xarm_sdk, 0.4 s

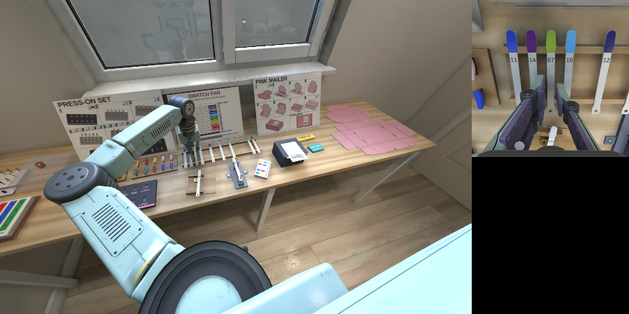R 783 -28 45, 0 0 -100, -9 -100 0, 14. Base. Camera 230 -28 589, 63 -24 -74, -35 -94 0
arm.set_servo_cartesian([783.3, -27.7, 44.5, 179.9, -0.1, -5.4])
arm.set_gripper_position(102)
base.move(0.0, 0.0, 0.0)

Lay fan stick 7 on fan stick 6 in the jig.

arm.set_servo_cartesian([782.3, -27.4, 30.8, 179.9, -0.1, -5.4])
